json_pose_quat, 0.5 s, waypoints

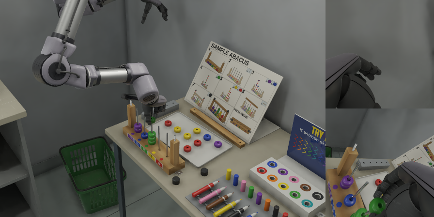R 191 -269 150, 0 0 -100, 57 82 0, 25, tips 15 27 124, 22 66 125, 5 67 125, -12 43 56, -28 40 50. L 425 337 290, 0 0 -100, -100 0 0, 96, tips 15 12 123, 26 -105 124, 5 -106 125, -16 -106 122, -40 -102 103. Base. Camera -230 -1516 1073, 29 78 -55, 93 -36 0
{"right": {"position": [0.191, -0.269, 0.150], "rotation": [0.001, -0.298, -0.954, -0.001], "gripper": 0.025, "thumb": [0.015, 0.027, 0.124], "index": [0.022, 0.066, 0.125], "middle": [0.005, 0.067, 0.125], "ring": [-0.012, 0.043, 0.056], "little": [-0.028, 0.040, 0.050]}, "left": {"position": [0.425, 0.337, 0.290], "rotation": [0.000, -0.707, 0.707, 0.000], "gripper": 0.096, "thumb": [0.015, 0.012, 0.123], "index": [0.026, -0.105, 0.124], "middle": [0.005, -0.106, 0.125], "ring": [-0.016, -0.106, 0.122], "little": [-0.040, -0.102, 0.103]}, "base": [0.000, 0.000, 0.000]}

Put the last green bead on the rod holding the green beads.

{"right": {"position": [0.191, -0.268, 0.134], "rotation": [0.000, -0.298, -0.955, -0.001], "gripper": 0.010, "thumb": [0.016, 0.035, 0.122], "index": [0.022, 0.062, 0.124], "middle": [0.005, 0.062, 0.123], "little": [-0.027, 0.040, 0.051]}}
